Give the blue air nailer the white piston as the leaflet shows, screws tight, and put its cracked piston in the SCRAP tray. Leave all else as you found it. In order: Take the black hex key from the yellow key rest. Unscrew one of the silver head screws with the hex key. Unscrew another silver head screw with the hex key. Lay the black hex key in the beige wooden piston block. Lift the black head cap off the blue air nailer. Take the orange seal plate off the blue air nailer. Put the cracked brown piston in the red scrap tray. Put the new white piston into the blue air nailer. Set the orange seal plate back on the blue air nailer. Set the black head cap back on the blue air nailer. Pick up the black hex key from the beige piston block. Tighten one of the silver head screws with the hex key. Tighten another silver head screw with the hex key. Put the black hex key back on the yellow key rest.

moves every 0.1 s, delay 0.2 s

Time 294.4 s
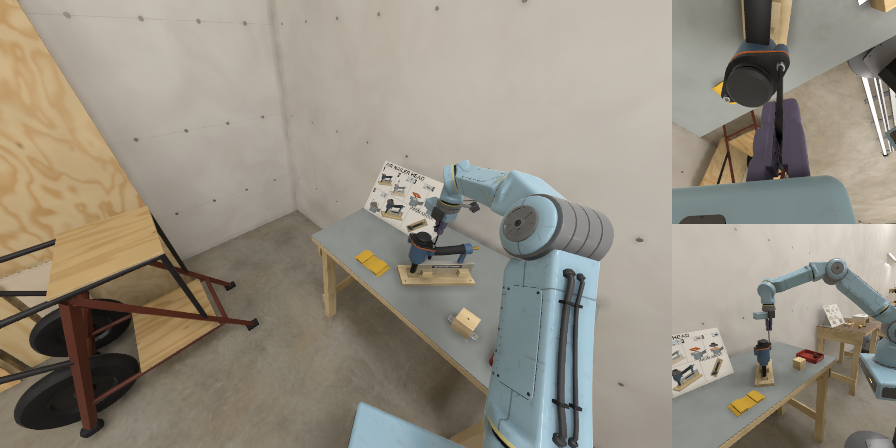C538 R586621395501600501535501406004e581552315

R499503503499553500500
R499503503500554500500
R500503503500555499500
R501502502499556499500
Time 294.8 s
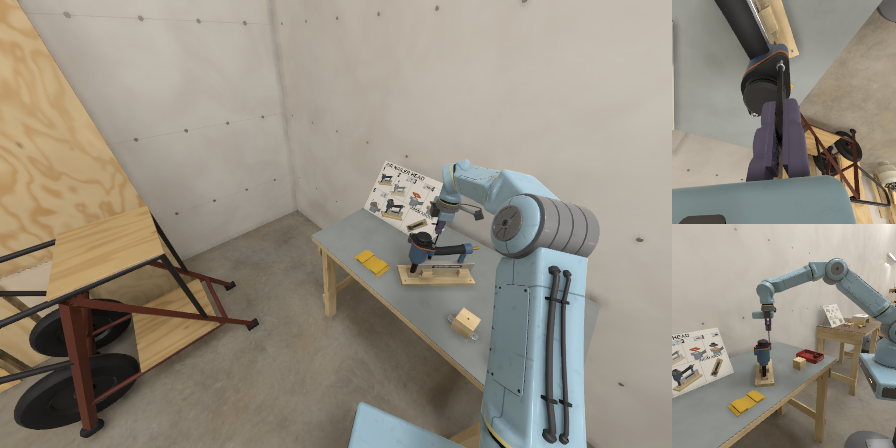C538 R586621396499600500465500406004e576553316

R502502502499557499500
R502502502499557499500
R503502501499557499500
R503502501499557499500
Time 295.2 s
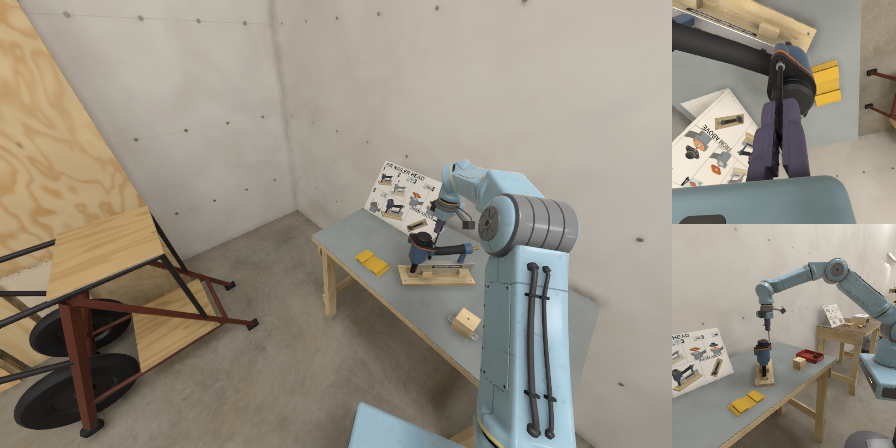C538 R586621397499600501407500463004e571553318

R503502500499557499500
R503502500499557499500
R503502499499557499500
R503502498499557500500
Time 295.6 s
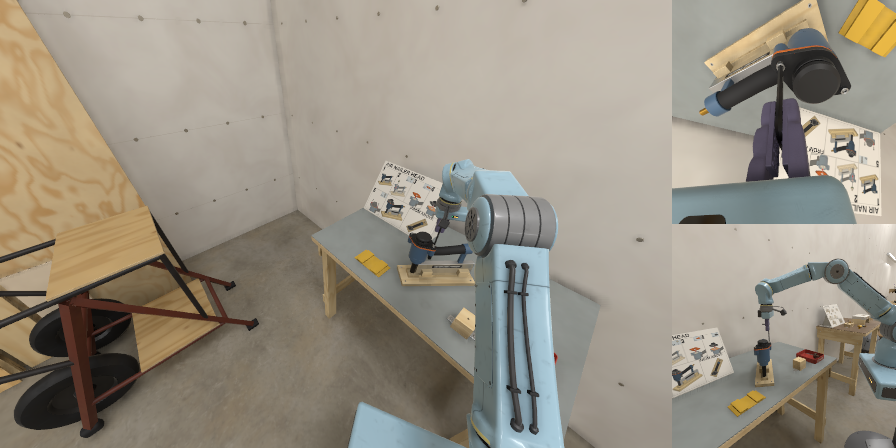C538 R587621397500600501406500535004e568554319

R503502498499556500500
R502502497499556500500
R501502497499557499500
R501502497499557499500
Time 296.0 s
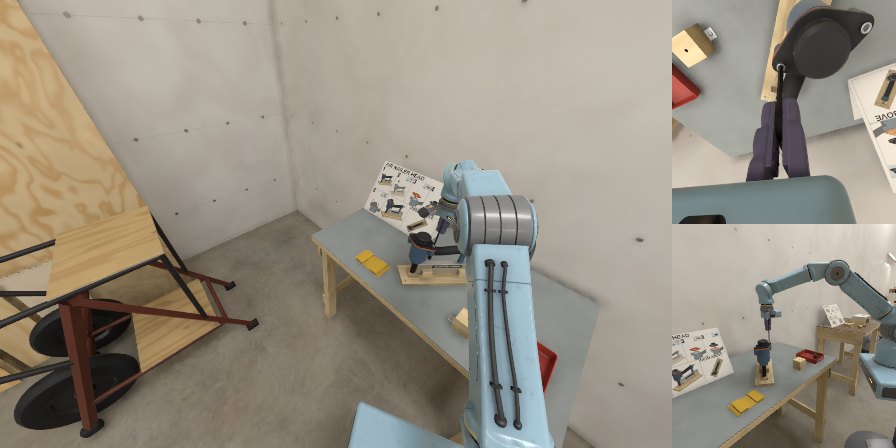C538 R588621397500600501463499593004e563555321

R501502497499557500500
R500502496500557500500
R499502496500557499500e480506505
R498502497499557499500e480509506
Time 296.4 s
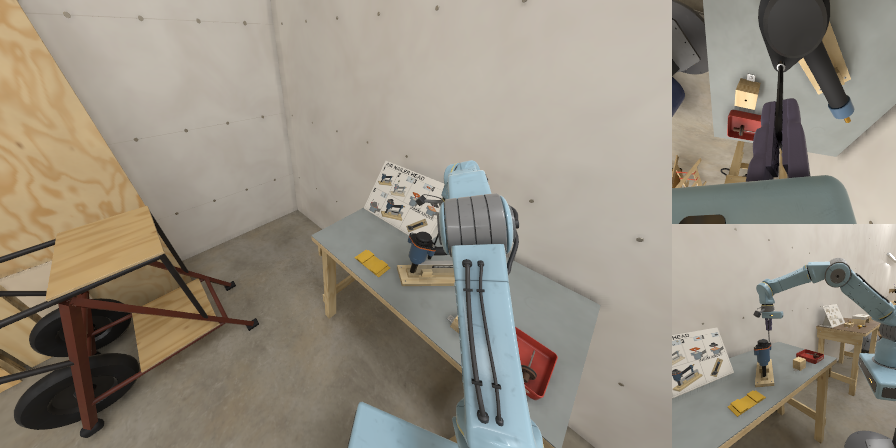C538 R589621395500600500544500590004e557556322

R498502497499556500500
R498502497500557500500
R497502498500557500500
R497502499499555499500
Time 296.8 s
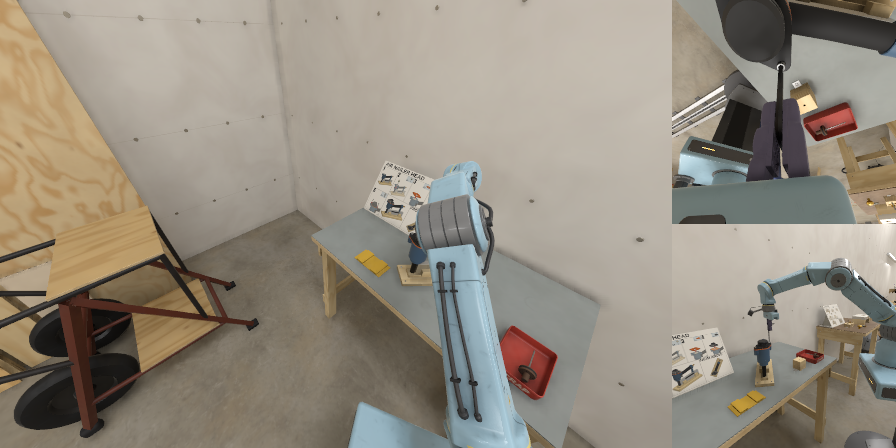C538 R588621394500600500596500527004e549558324

R498500499499536499500
R499497500500512500500
R501496500500483500500
R503497500500459500500
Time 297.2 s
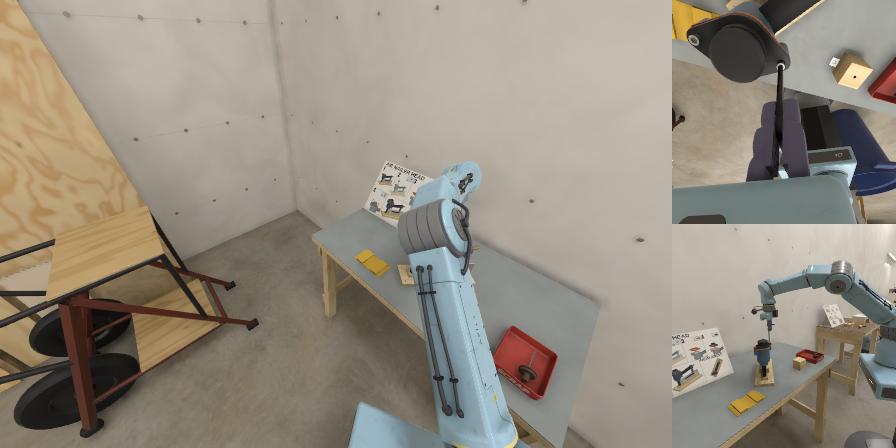C538 R587621394500600500594500466004e543562326

R503499501500446501500
R503499502500442501500
R502499503500442501500
R501500503500443501500
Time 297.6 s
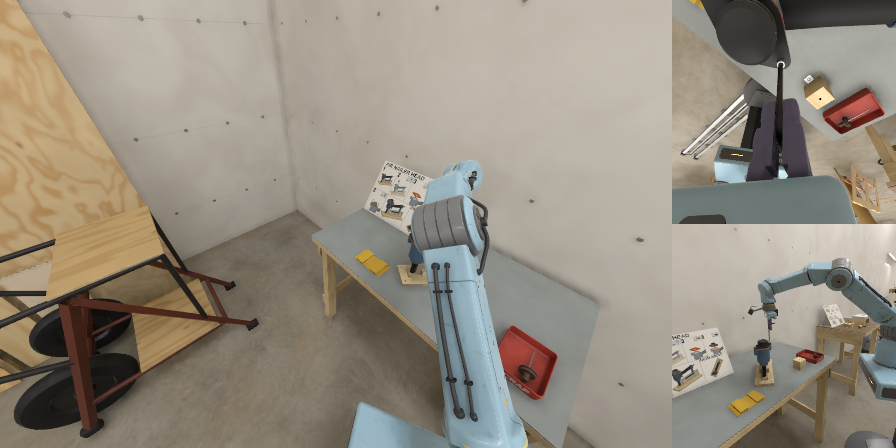C538 R588620394500600500596500527004e547559324

R501500503500444501500
R501500503500443500500
R500500503500443500500
R499500503500444501500
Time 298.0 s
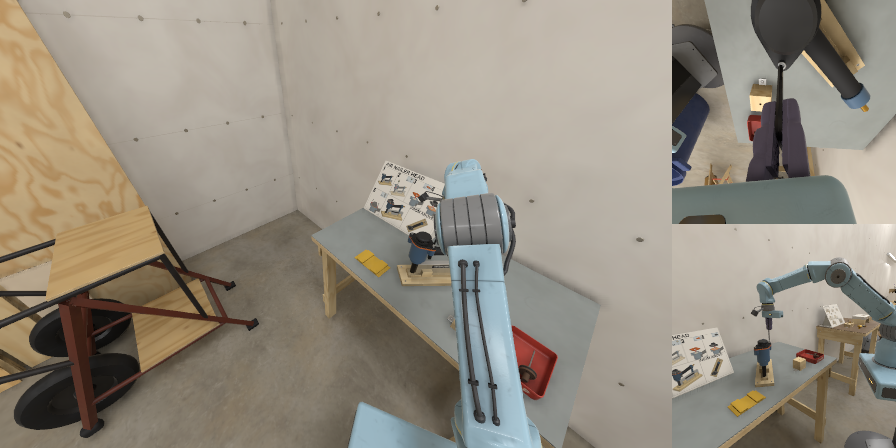C538 R589620395500600500542500591004e555556322

R499500503500444501500
R498500503500444500500
R497500502500444500500e508499498
R497500501500443500500
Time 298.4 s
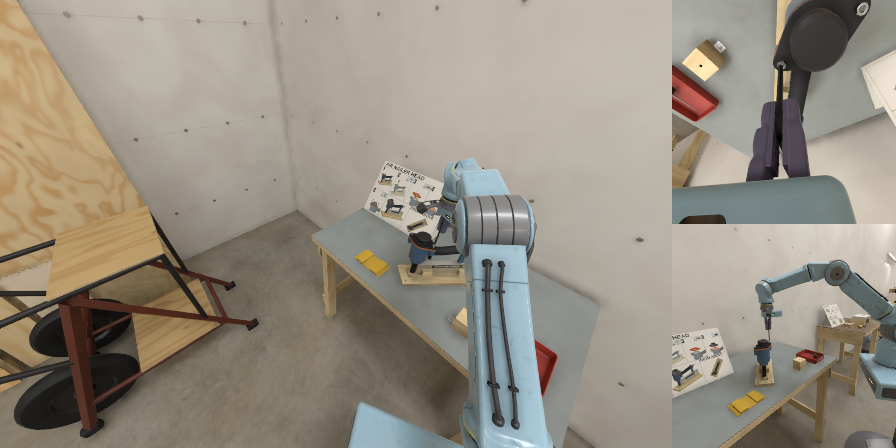C538 R588620397500600500460500592004e562555321

R497500500500444501500
R497500500500443501500
R497500500500444501500
R497500499500444501500
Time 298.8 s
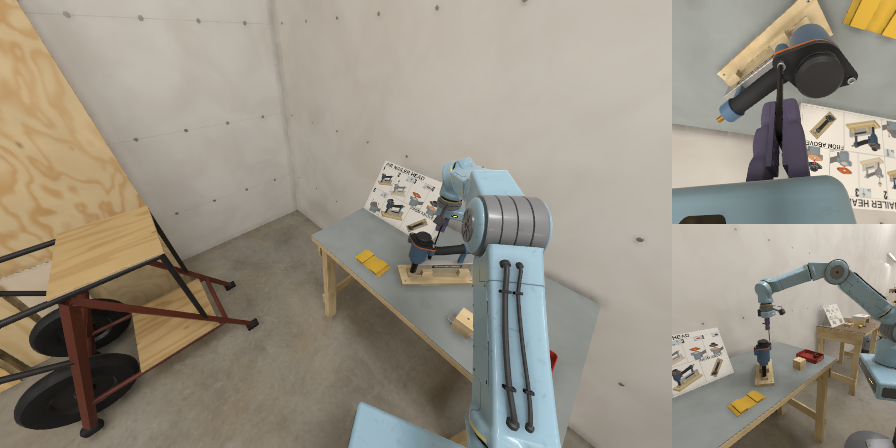C538 R587620397500600500402500520004e568554319

R498500498500443501500
R498499497501444500500
R498499497501446500500
R499499497500446501500
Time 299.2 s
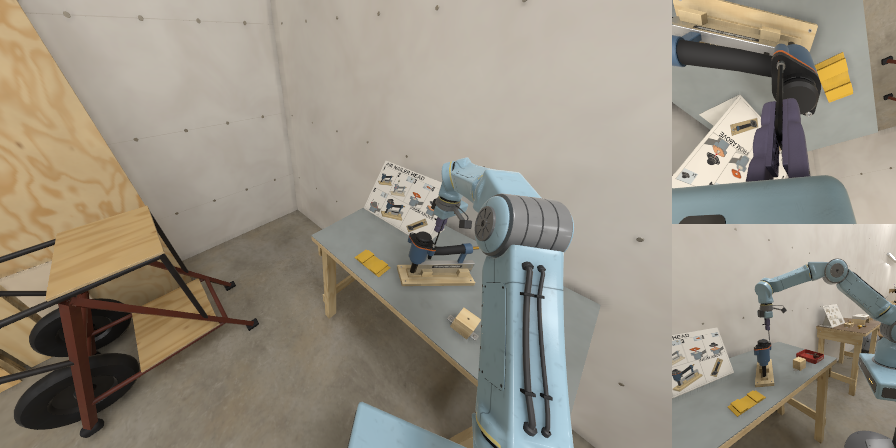C538 R586620396500600499414500449004e571553318

R500501497500446501500
R501501497500446501500
R501500497500447501500
R501501498500456501500
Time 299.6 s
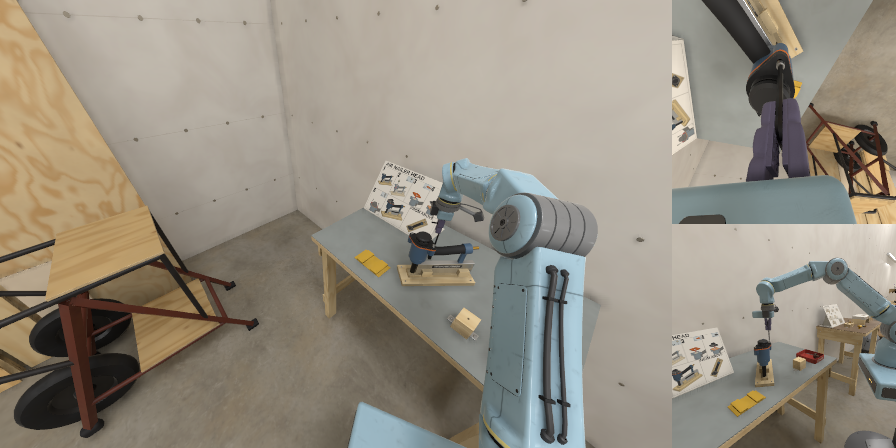C538 R586620395500600500478500402004e576552316

R501501499500472500500
R500501499500487500500
R500502500
R500503500500499500500
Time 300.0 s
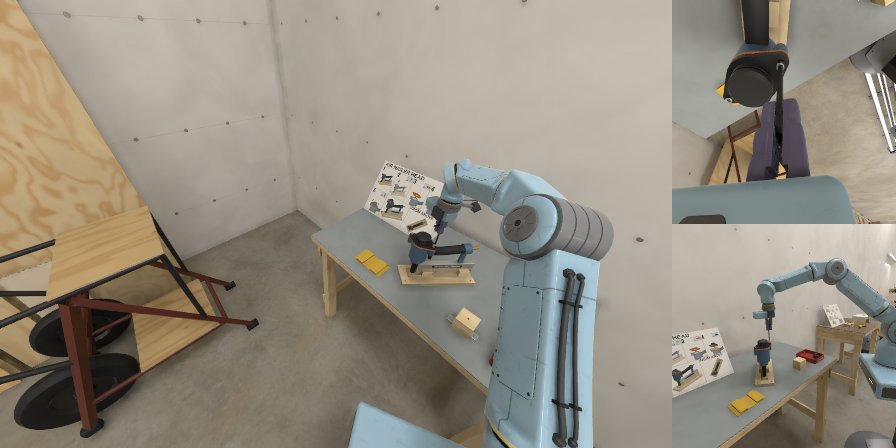C538 R586620394500600500533500405004e580552315

R500504500
hold
R500503500
hold
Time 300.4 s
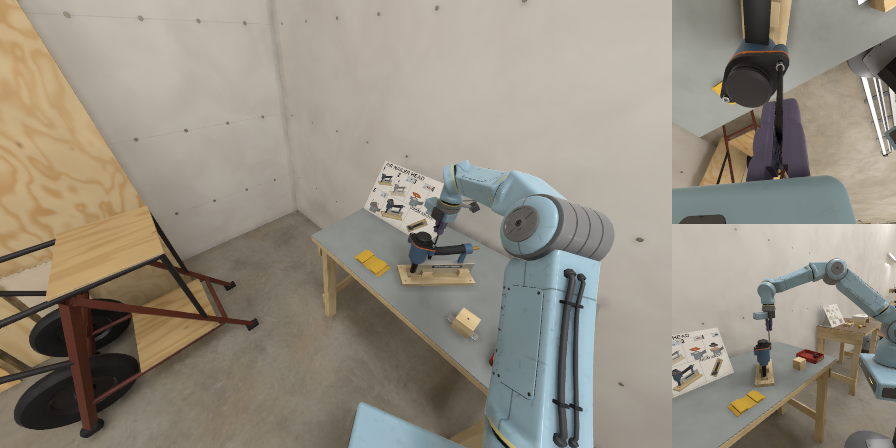C538 R586621394501600501535500406004e581552315

hold
R499503501499523500500
R499503502499545500500
R499503503500554500500
R499503503500555499500
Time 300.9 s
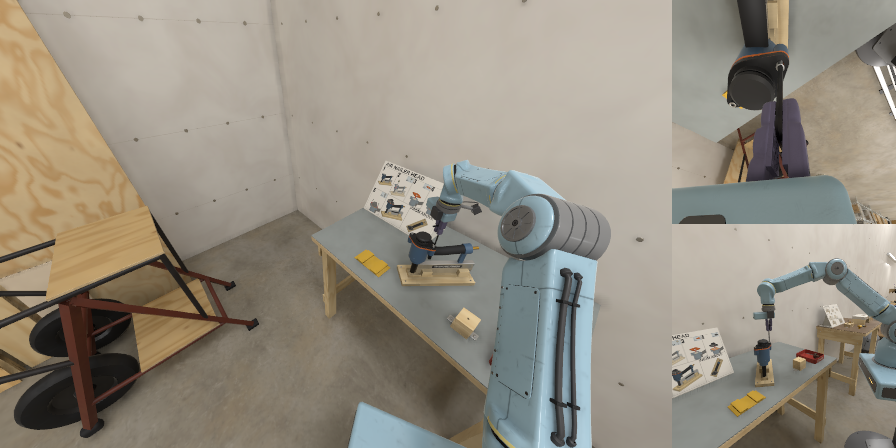C538 R586621395500600500503500400004e579553316

R500503503499557499500
R501503503499557499500
R502503503500557499500
R502503502500556499500
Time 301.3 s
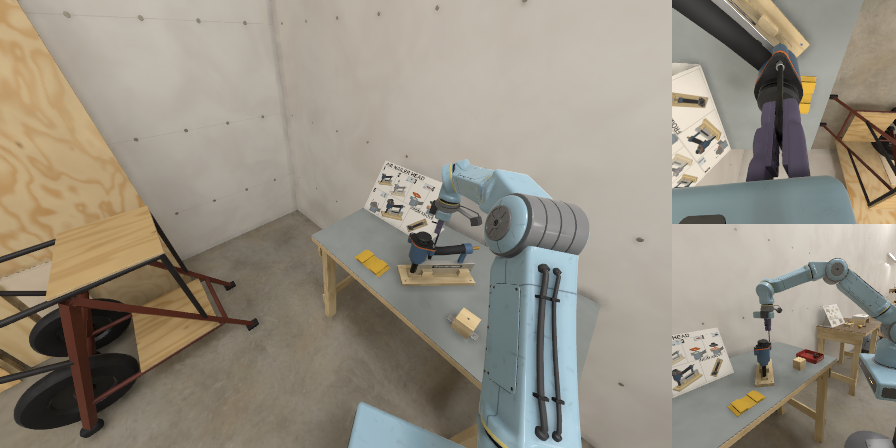C538 R586621396500600500436500423004e575553317

R502503502499556499500
R503503502499556499500
R503503501499557499500
R503503500500557499500
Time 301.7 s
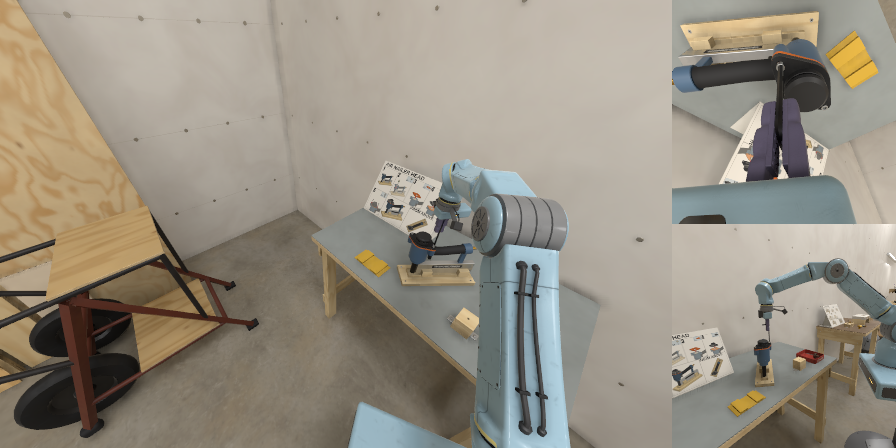C538 R587621397500600500400500496004e570553319

R503503499499556499500
R503503499499557499500
R503503498499557499500
R503503498500557499500
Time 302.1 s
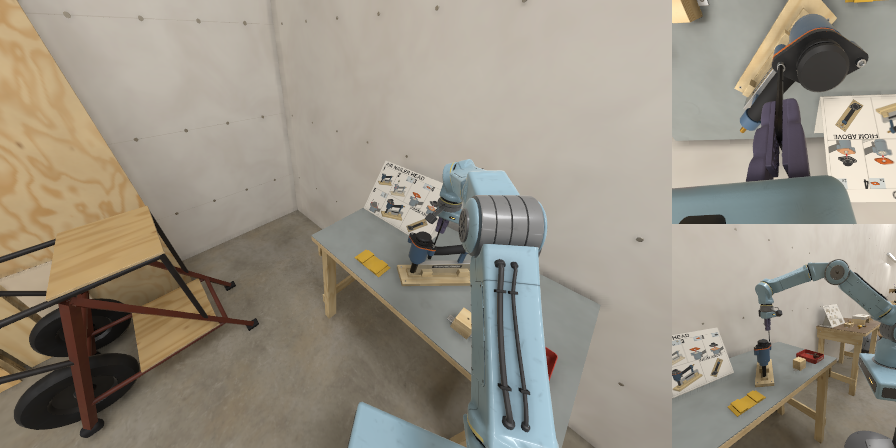C538 R588621397500600500438500578004e564554321

R502503497500556500500
R502503497500557500500
R501503497499557499500e481506505
R500503497499556499500
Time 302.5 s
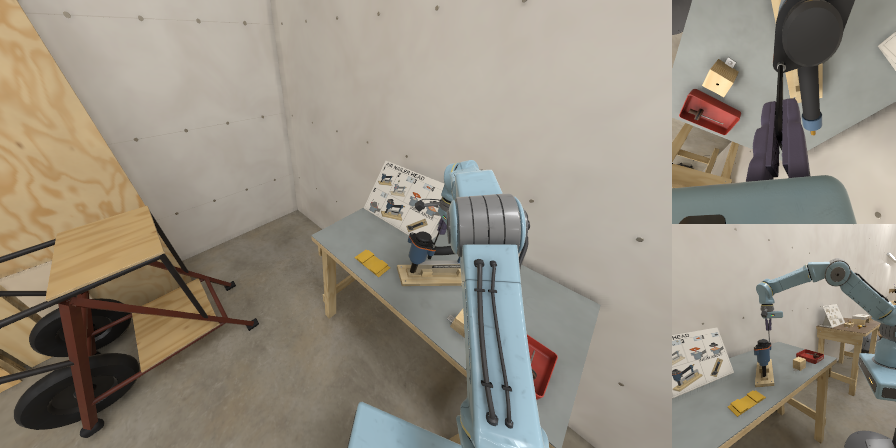C538 R589621396499600501517499599004e558555322

R499503497499556499500
R499503497500557499500
R498503497500557499500
R498503498499557499500
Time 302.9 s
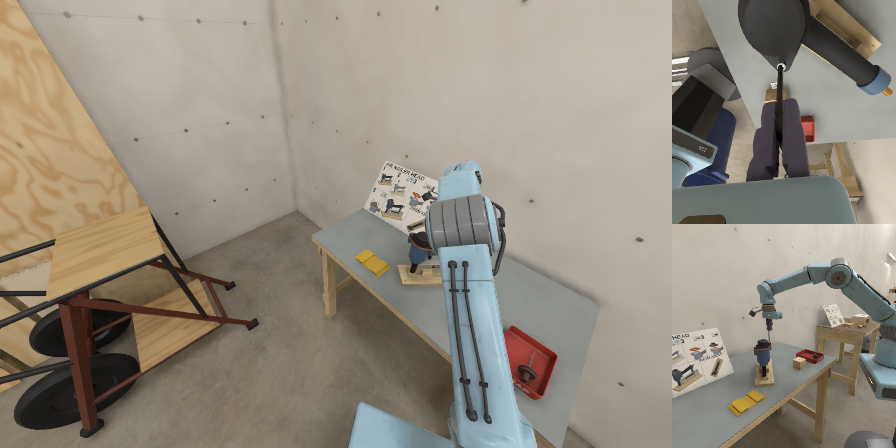C538 R588621395500600500578500563004e552557323

R498503498499557500500
R497502499500554500500
R498499499500533499500
R499497500500508499500
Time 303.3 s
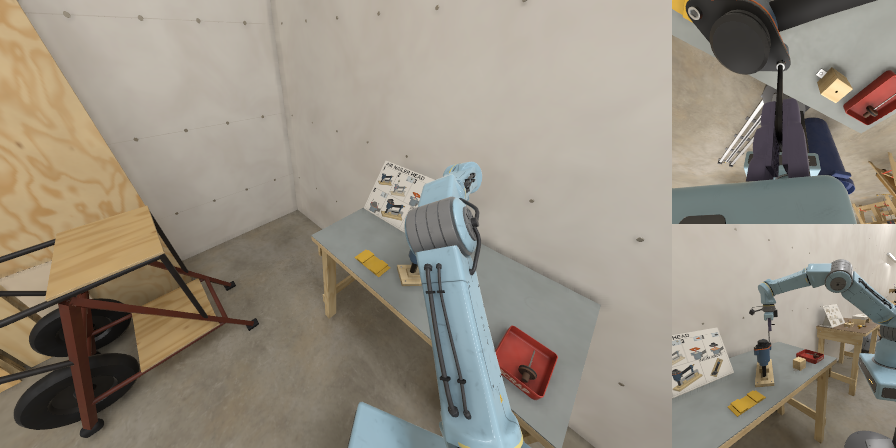C538 R587621394499600500599501484004e545560325

R501496500500480500500
R503497501500458501500
R504499502500446501500
R503500502500442500500
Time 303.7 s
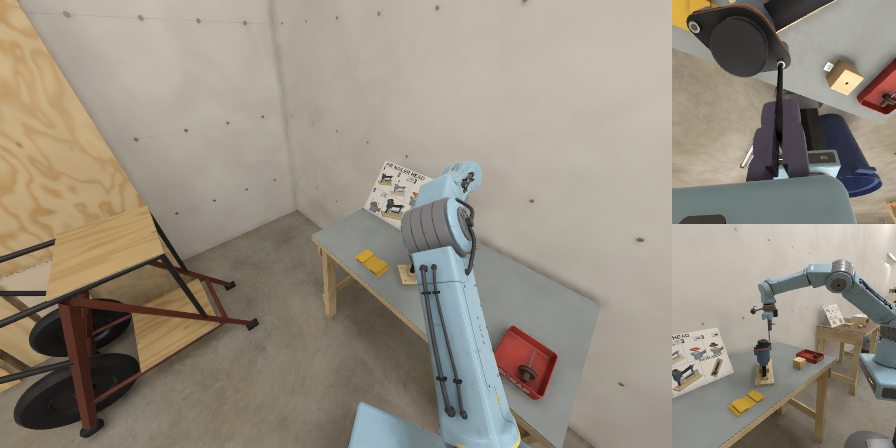C538 R587620394500600500599500487004e544561325

R502500502500442500500
R501500502500444501500
R501499503500444501500
R500499504500443500500
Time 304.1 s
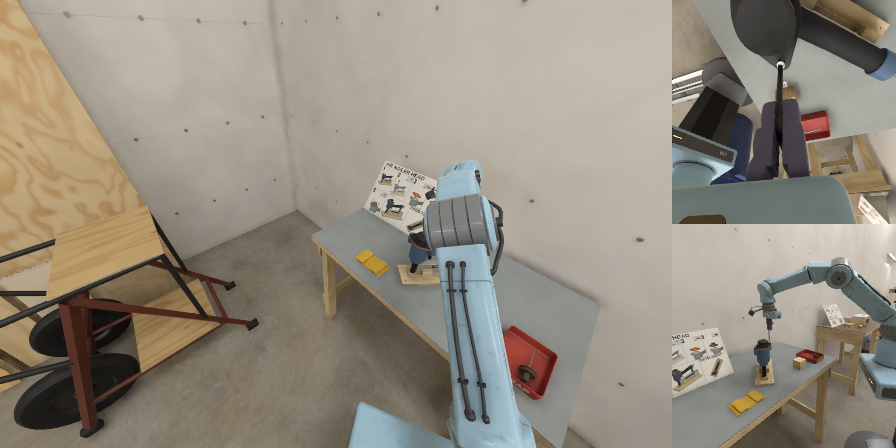C538 R589620395500600500575500566004e552557323

R499500503500444500500
R499500503499444501500
R499500503499444501500
R498501503500443501500
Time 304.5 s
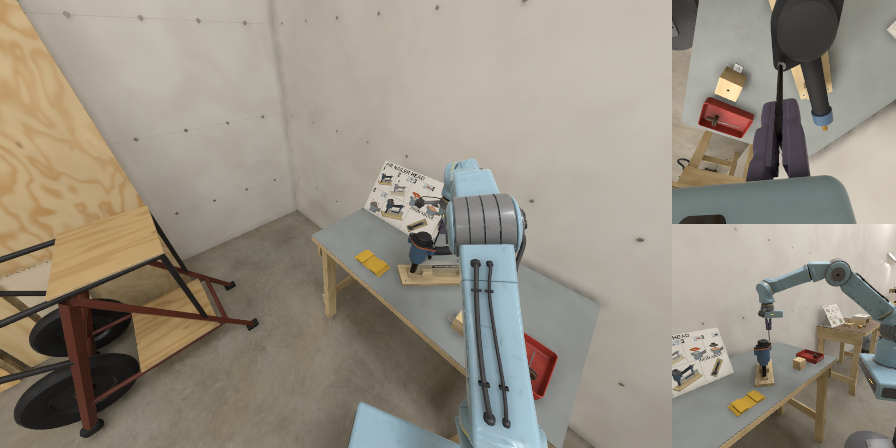C538 R589620396500600500489500599004e560555321

R497500501501444500500
R497499501501443500500
R497500501500444501500
R498500500500444501500e508499498
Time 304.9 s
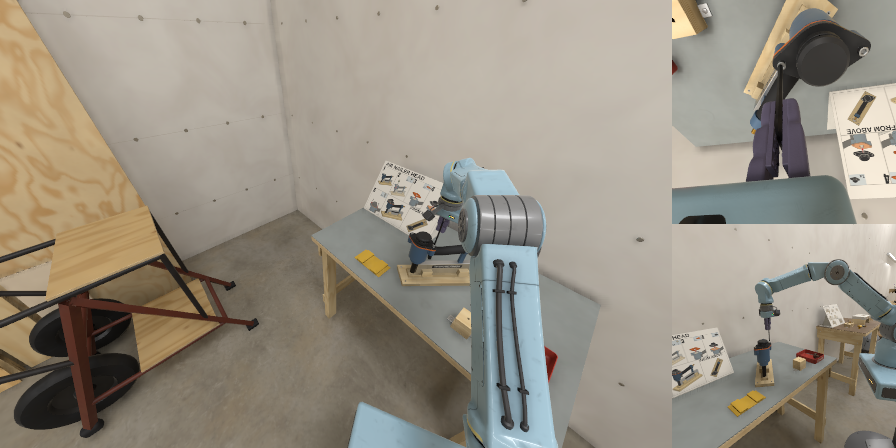C538 R588620397500600500418500557004e566554320

R497500499500444500500
R496500498500443500500
R498500498500444501500
R499500498500445501500
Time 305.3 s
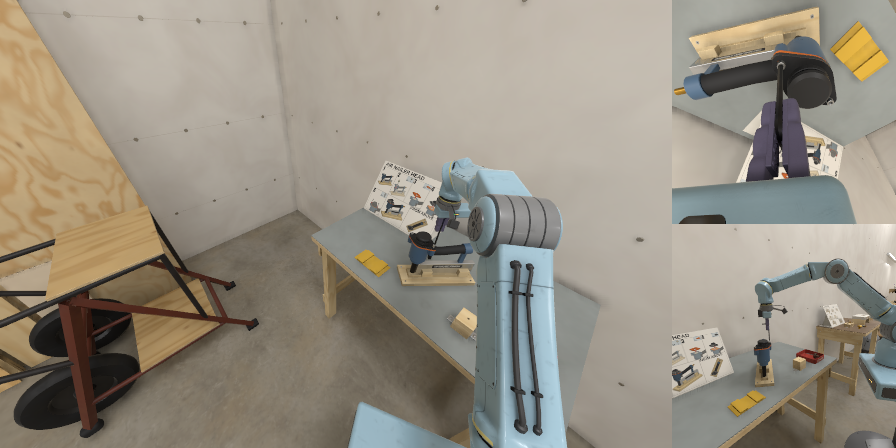C538 R586620397500600500401500486004e569553319

R499500498500446501500
R499500497500446501500
R500500497501446501500
R500500497501446501500
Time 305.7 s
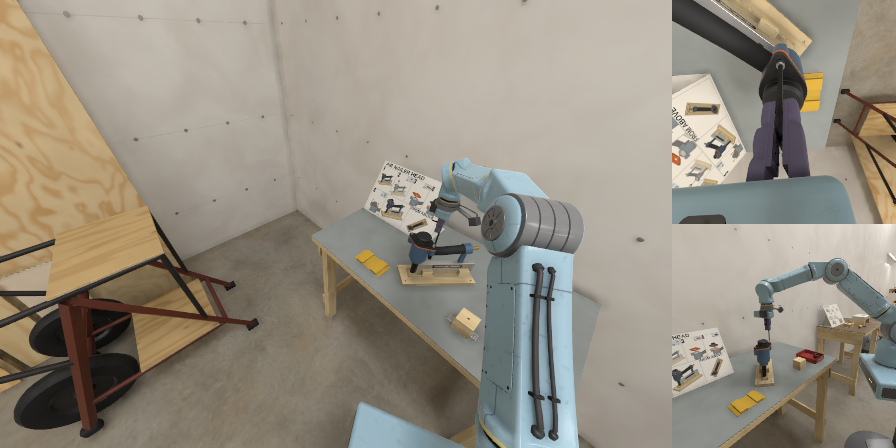C538 R586620396500600499451499413004e575553317

R501500497500446500500
R501500498500457500500
R501501499500474501500
R501502499500488501500
